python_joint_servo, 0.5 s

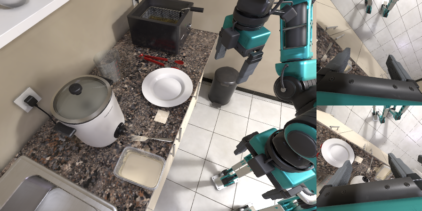R joints 14 136 22 107 -34 104 -152, 269 -309 371, 0 0 -100, 0 100 0, 94. L joints 124 4 -86 86 -56 98 -95, 342 -61 282, 0 0 -100, 0 100 0, 94. Torso joints 210. Camera 565 -45 709, -16 -54 -83, -93 36 -6
right.servo_j([0.238, 2.376, 0.377, 1.859, -0.588, 1.819, -2.655])
right.gripper.move(0.094)
left.servo_j([2.170, 0.069, -1.509, 1.496, -0.977, 1.702, -1.653])
left.gripper.move(0.094)
torso.move(0.210)

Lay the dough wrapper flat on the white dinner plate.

right.servo_j([0.240, 2.373, 0.371, 1.871, -0.592, 1.810, -2.653])
left.servo_j([2.166, 0.071, -1.515, 1.505, -0.980, 1.692, -1.651])
torso.move(0.245)
